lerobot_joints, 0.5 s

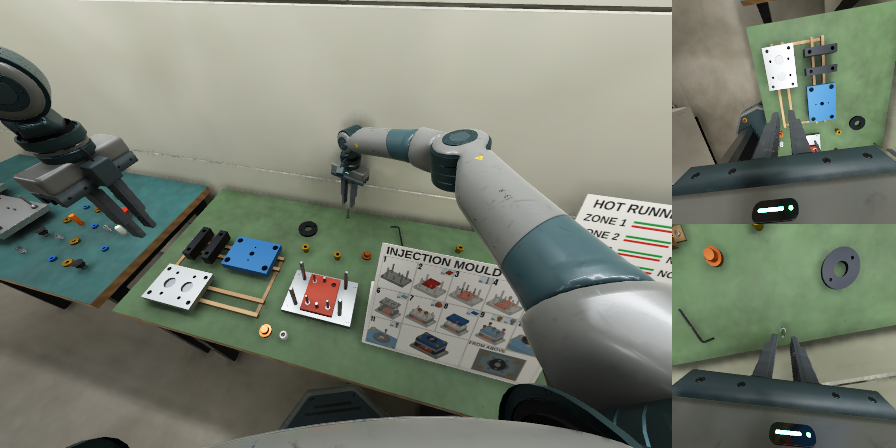R joints 87 11 -108 48 -80 73 -104, 782 -119 948, 1 0 -100, 63 78 0, 24. L joints 122 65 -108 122 -74 92 -54, 476 359 1198, 0 0 -100, 94 -33 0, 17. Torso joints 819. Base. Camera 135 -6 1543, 67 -7 -74, -10 -100 0
{"right_j1.pos": 86.6, "right_j2.pos": 10.7, "right_j3.pos": -108.2, "right_j4.pos": 48.4, "right_j5.pos": -80.3, "right_j6.pos": 73.4, "right_j7.pos": -104.0, "right_grip.pos": 19, "left_j1.pos": 121.9, "left_j2.pos": 65.2, "left_j3.pos": -108.2, "left_j4.pos": 122.2, "left_j5.pos": -73.6, "left_j6.pos": 92.3, "left_j7.pos": -54.2, "left_grip.pos": 13, "t1.pos": 819.0, "forward.pos": 0.0, "left.pos": 0.0, "turn_left.pos": 0.0}

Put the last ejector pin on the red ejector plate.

{"right_j1.pos": 84.1, "right_j2.pos": 10.1, "right_j3.pos": -108.3, "right_j4.pos": 46.4, "right_j5.pos": -80.9, "right_j6.pos": 71.5, "right_j7.pos": -104.7, "right_grip.pos": 19, "left_j1.pos": 121.9, "left_j2.pos": 65.2, "left_j3.pos": -108.2, "left_j4.pos": 122.2, "left_j5.pos": -73.6, "left_j6.pos": 92.3, "left_j7.pos": -54.2, "left_grip.pos": 13, "t1.pos": 819.0, "forward.pos": 0.0, "left.pos": 0.0, "turn_left.pos": 0.0}
